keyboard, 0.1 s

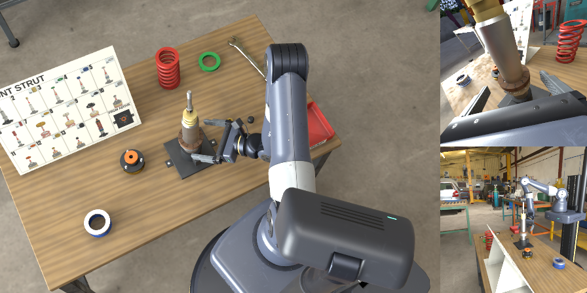R -1 1441 640, -89 37 27, 29 0 96, 110. Base. Camera 1584, 3 92 39, 100 -4 0

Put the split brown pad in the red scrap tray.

> a10 w3
